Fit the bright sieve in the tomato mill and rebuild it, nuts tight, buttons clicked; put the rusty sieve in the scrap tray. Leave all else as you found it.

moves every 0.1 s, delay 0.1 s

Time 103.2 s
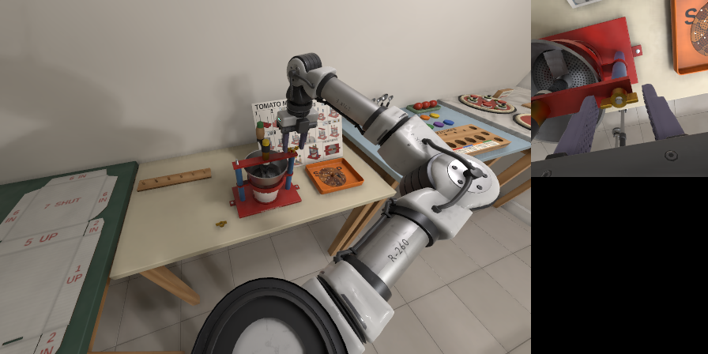C546 R524595370499600500596501529048e572559296

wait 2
R502499493
R505497488501500500500
R510496490
R512496498
R506498508
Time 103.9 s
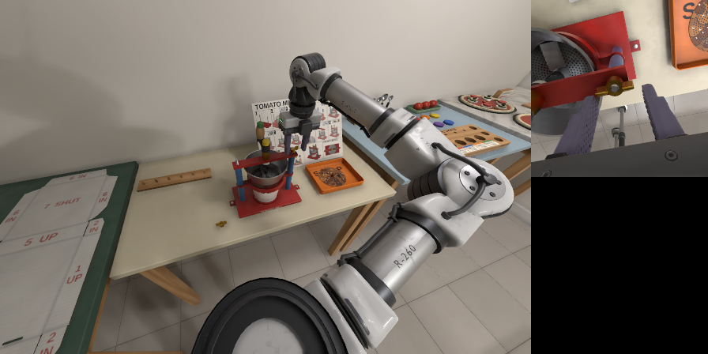C546 R526594366499600501596500529048e574559293

R498499516
R496500523
R501500526
R510501521
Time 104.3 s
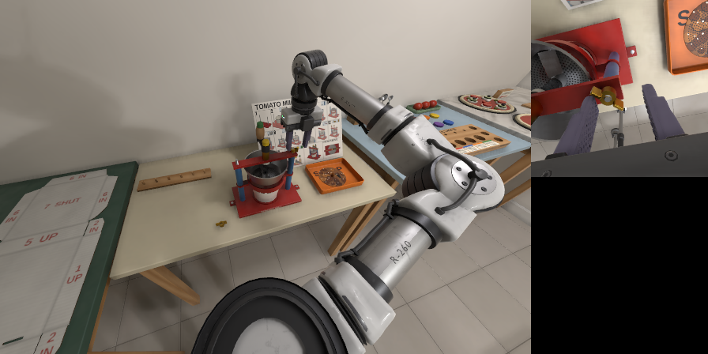C546 R527593374499600500596501530048e570558298

R518500511
R522500496
R521501484
R512501475
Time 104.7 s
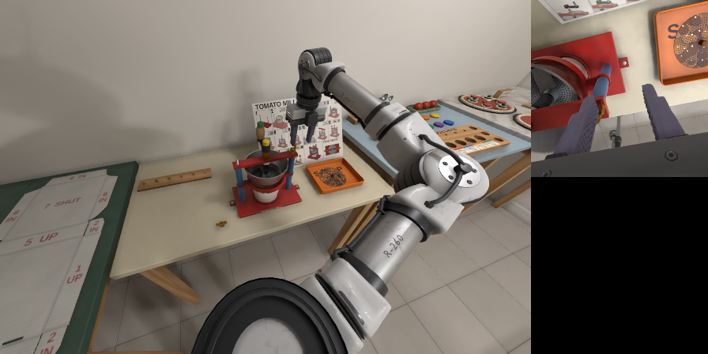C546 R533593375499600501596501529048e572559296

R502500472
R489500478
R481500489
R478500504
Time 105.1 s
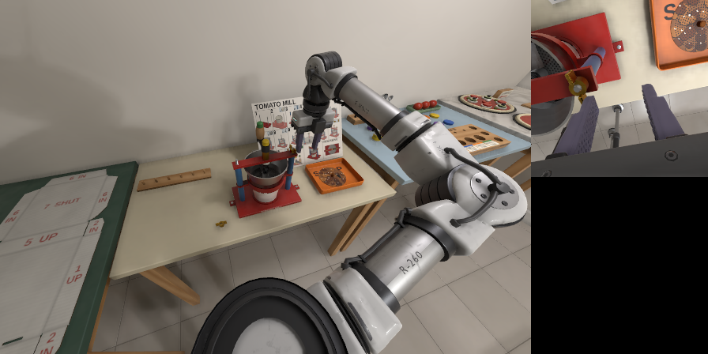C546 R532593367500600501596500529047e575559291

R479500515
R487500524
R497500528
R510501523
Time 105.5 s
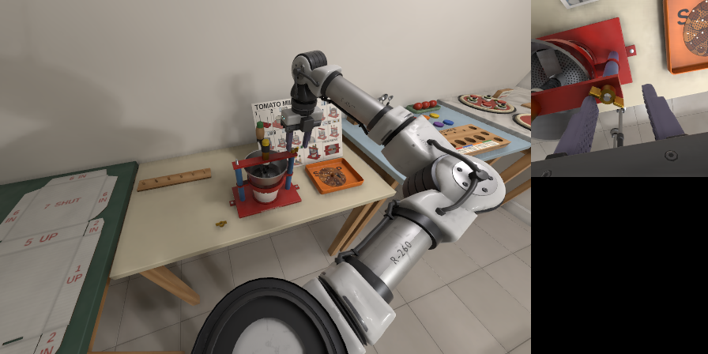C546 R526593373500600500596500530048e570558298

R519500512
R522500497
R521500484
R512501475
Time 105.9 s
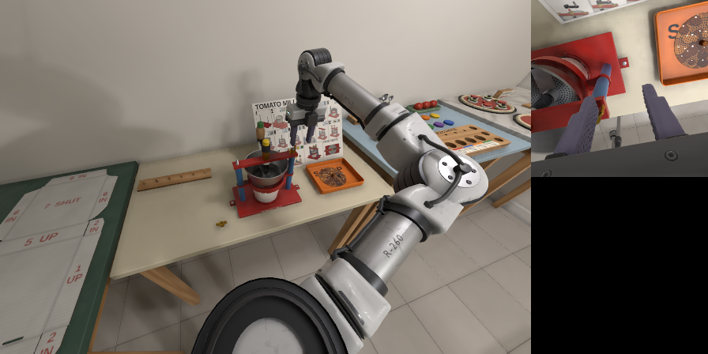C546 R533594376499600501596501529048e572559296

R503500472
R490500478
R482500488
R478501503
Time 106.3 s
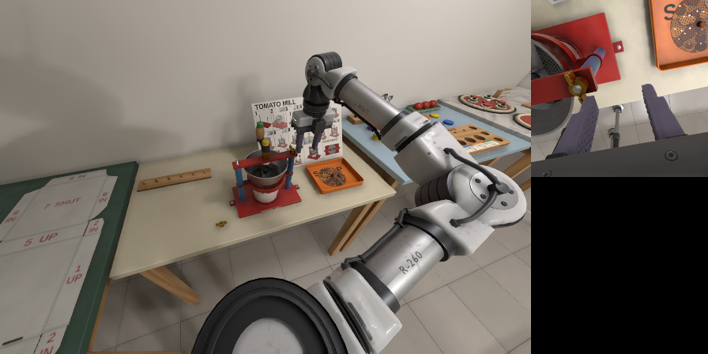C546 R532594367499600501596500529047e575559291

R479500515
R487500524
R497500528
R510501523
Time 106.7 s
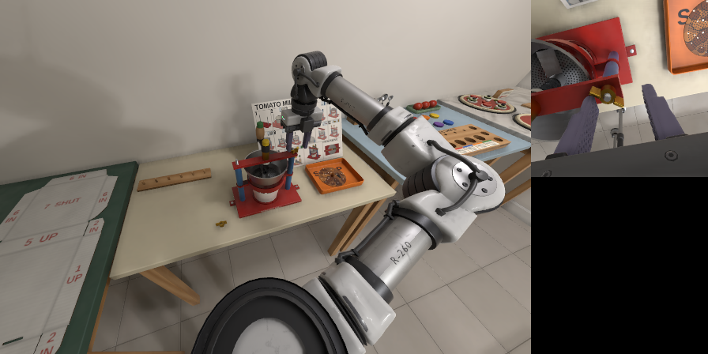C546 R526594373500600500596500530048e570559298

R518500512
R522500497
R521500486
R513501476
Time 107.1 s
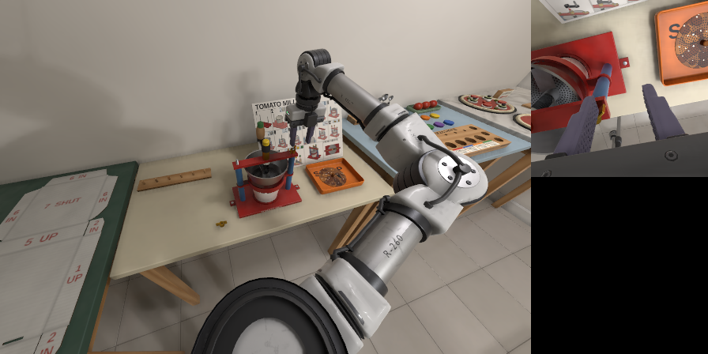C546 R533594375499600501596501529048e572559296

R504500472
R491500477
R482500487
R478501502
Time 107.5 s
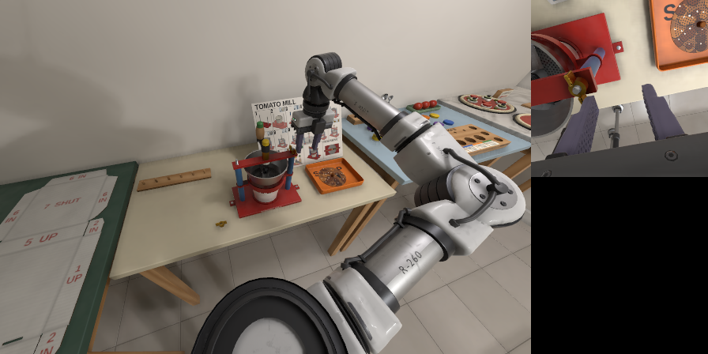C546 R532594367500600501596500529047e576560291

R479500514
R487500524
R497500528
R509501524
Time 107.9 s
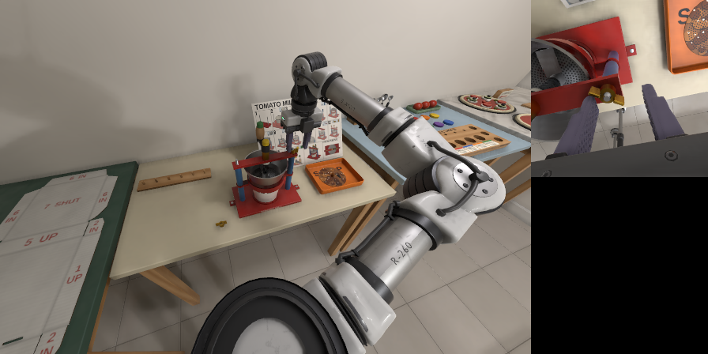C546 R526594372500600500596500530048e571559298

R518500513
R522500498
R522500486
R513501477
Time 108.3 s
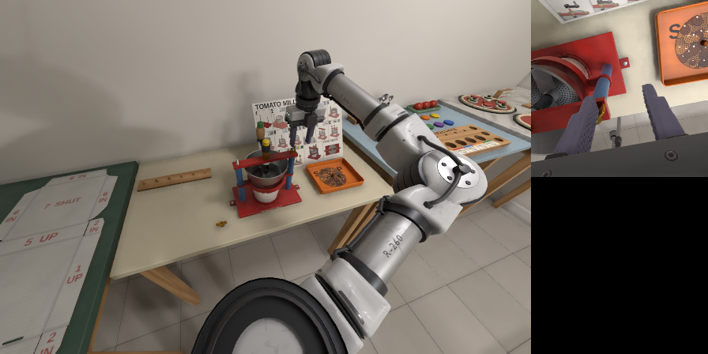C546 R533594376499600501596501529048e572560296

R504501473
R493500478e507497487
R487500486e501494495
R484500494e498496501
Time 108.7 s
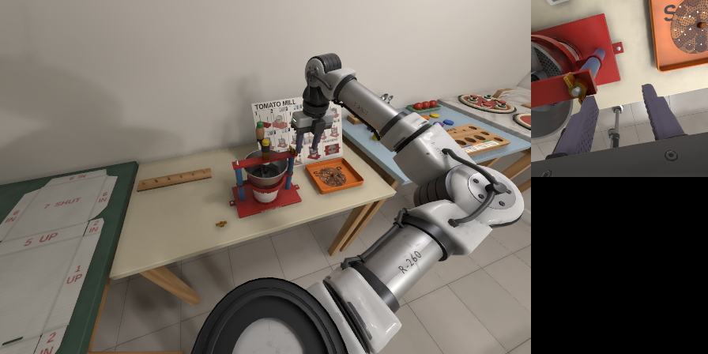C546 R533594367500600501596500529047e576559290

R485500497
R488500502
R491500505
R494500507
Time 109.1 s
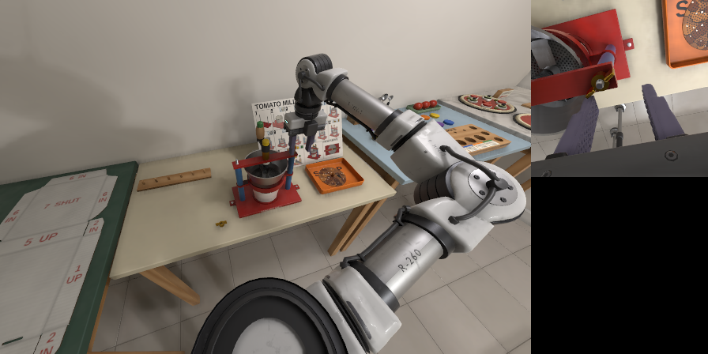C546 R528594366500600501596500529047e574558292

R496500507
R497500508
R497500508
R497500507
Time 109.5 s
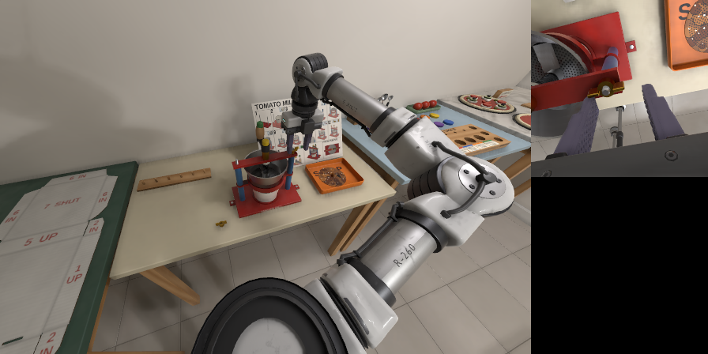C546 R527594368500600500595500530048e573558295

hold
hold
R499498499
R500495494
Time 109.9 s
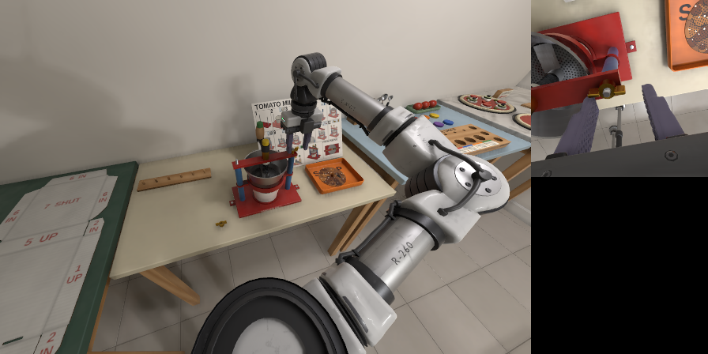C546 R527594368500600500595500530048e573558294

R499491490
R497489487
R491495478
R484502469
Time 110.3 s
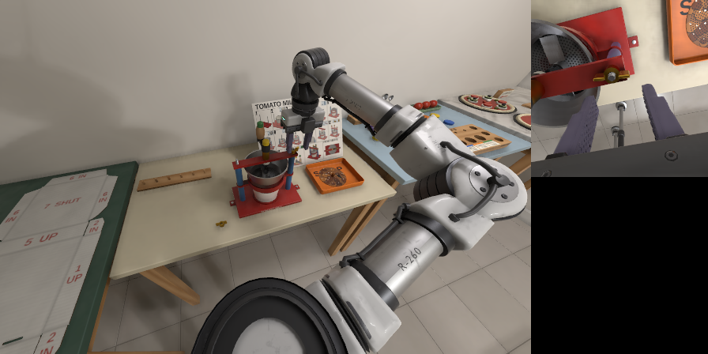C546 R525591362500600501596500530048e575556290

R476509461
R471512458
R467516458
R464517462
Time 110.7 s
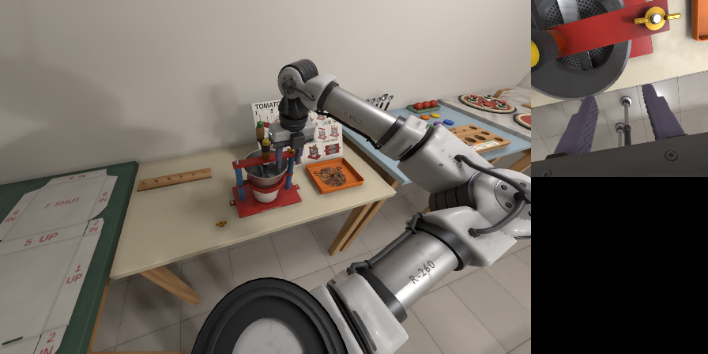C546 R514595346500600502596500529048e578557285

R460520467
R458523471e492498513
R456526476e488498520
R456527481e484498525
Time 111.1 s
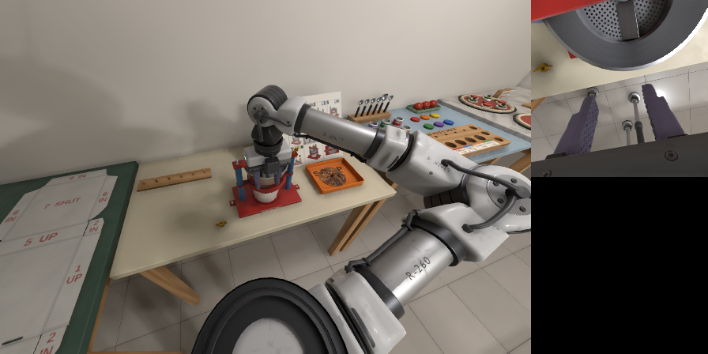C546 R497604335500600501596500529048e575557290

R456530486
R457532490
R457533493
R458534495
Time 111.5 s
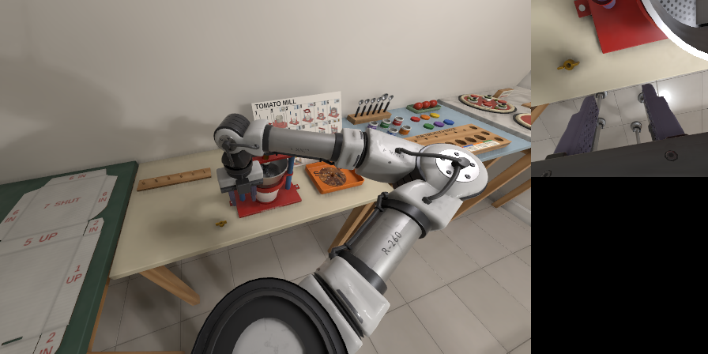C546 R479616330500600501596500529048e566557303

R459535498
R462535499500500501500
R469530500
R478522500
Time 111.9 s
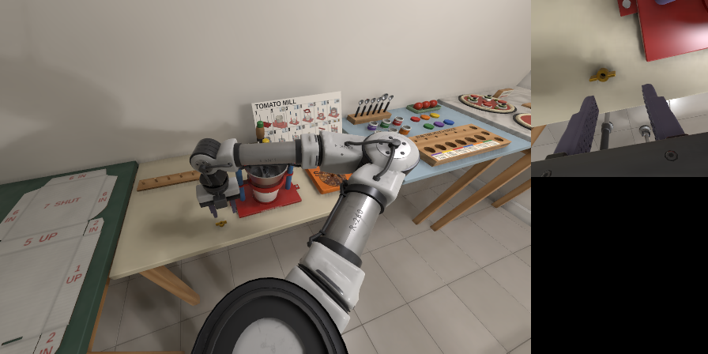C546 R464630330500600501596500529048e553562316

R488512501
hold
hold
hold
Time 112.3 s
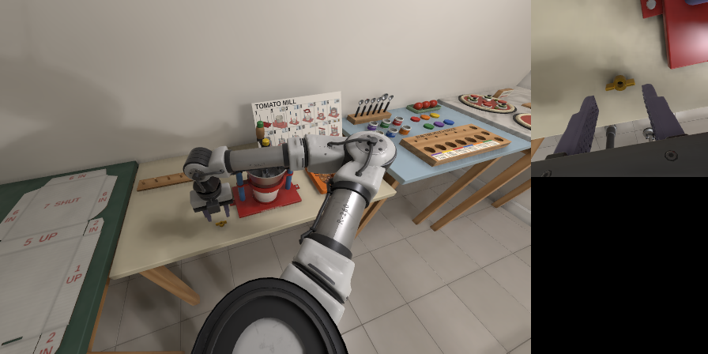C546 R461633330499600501596500529048e550563319

hold
R500510499
R501519499499500500500
R501523499
R500519500
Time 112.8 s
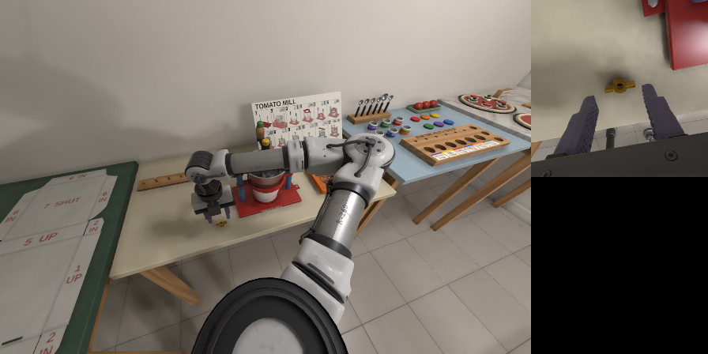C546 R461638330499600500596501529048e550566320

R499515500
R500512500
R501507500
hold
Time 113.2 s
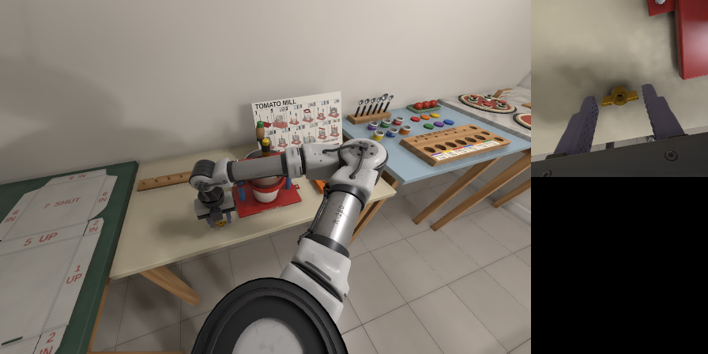C546 R461644330499600500596501529048e550568321

hold
R499500500500500500460
R500500500500500500460
R500500500500500500460
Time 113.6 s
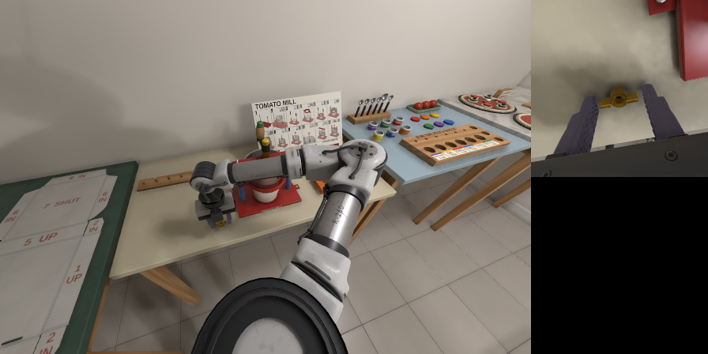C546 R461645329499600500596501529048e550569321

hold
R500500500500500500460
R500500500500500500490
R500500500500500500490
R500500500500500500490
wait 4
R500488500
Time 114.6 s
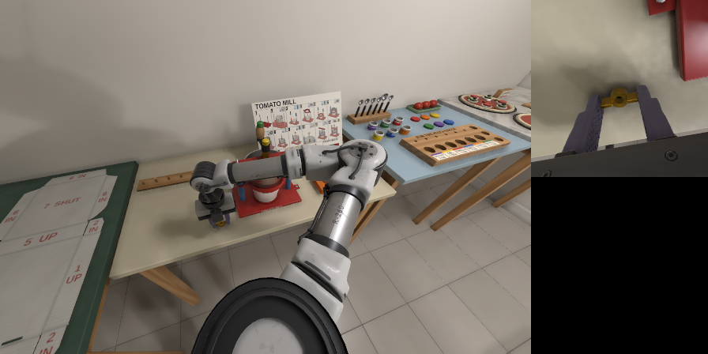C546 R461645329499600500596501529037e550568321

R502474501
R506459503
R511451505
R515446509
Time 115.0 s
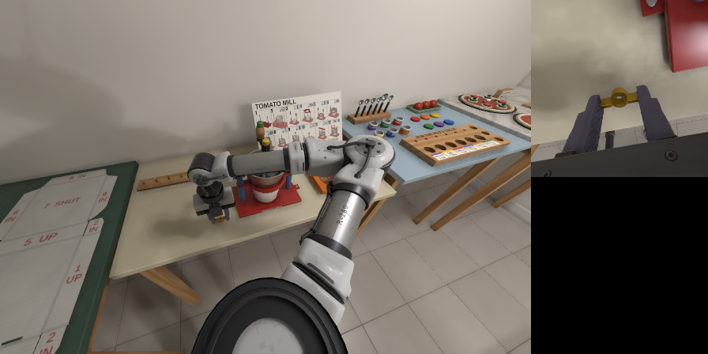C546 R463633330499600500596501529037e553561317

R516445512
R515446517
R514447521
R514448524
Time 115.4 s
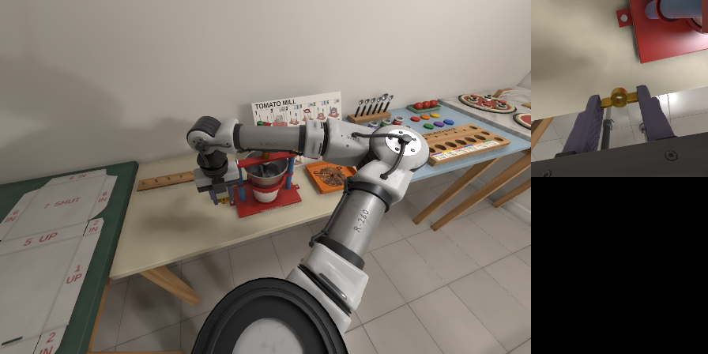C546 R469611336499600500596501529037e557553311

R514450527
R513455533
R513462537
R511473535
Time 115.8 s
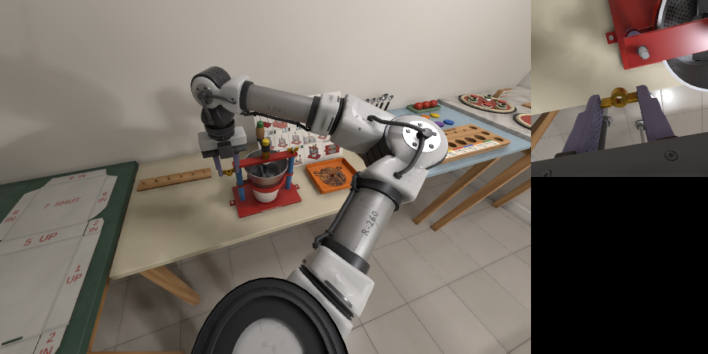C546 R475591347499600499596501530037e555548310

R509482529
R505492517
R502497507
hold
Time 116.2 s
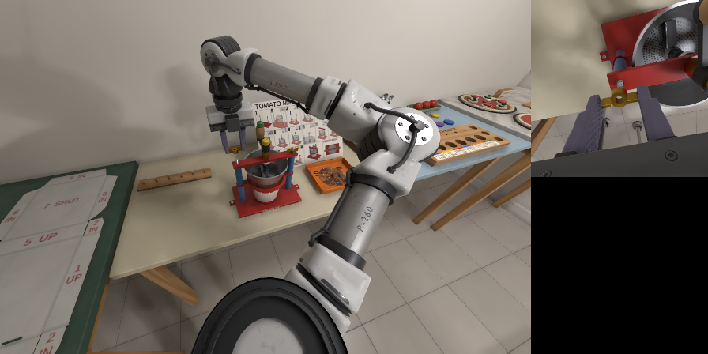C546 R478585357499600500596501529037e553547311

hold
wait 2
R500501499
R500503499
R500504499
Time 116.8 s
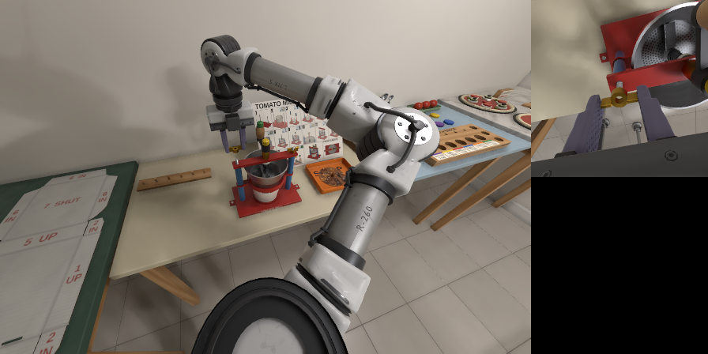C546 R478585357499600500596501529037e553548311

R500505498
R500505498
R500505498
R500505498
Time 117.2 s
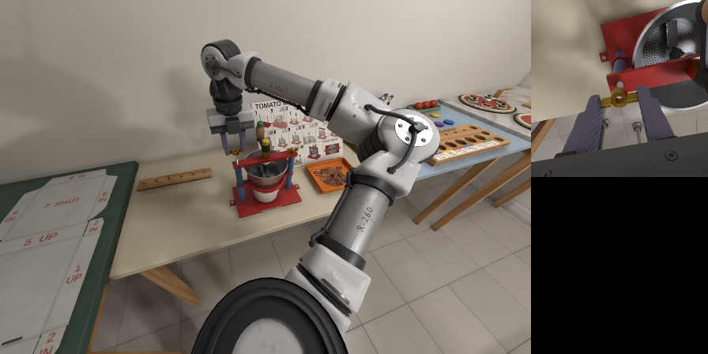C546 R478587356499600500596501529037e554549311

R500505498e502498498
R501505498
R501505499
R500505500
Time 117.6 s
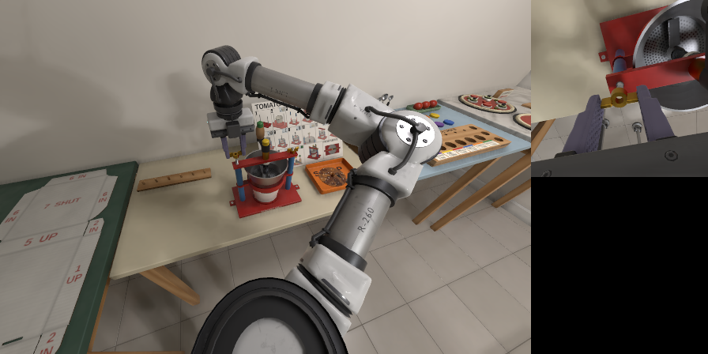C546 R478590355499600500596501529037e555549310

R500505500
R500505500
R500506500
R500506500
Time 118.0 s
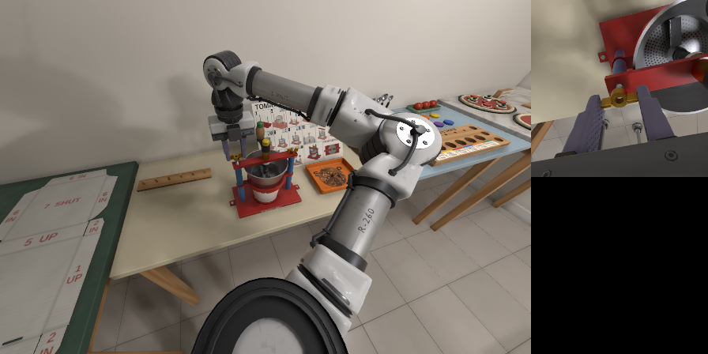C546 R478591355499600500596501529037e555550310

R500506500
R500505500
R500505500
R500505500500500500511
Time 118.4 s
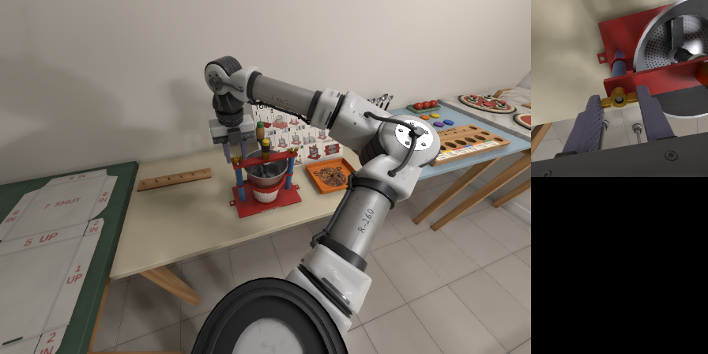C546 R478594355499600500596501529037e555551311

hold
hold
R500502500
hold
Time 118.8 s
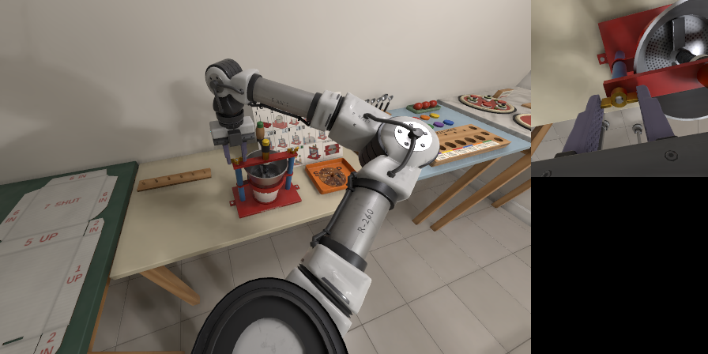C546 R478595355499600500596501529048e555551311

hold
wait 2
R497497506501500500500
R495494512
R490494510
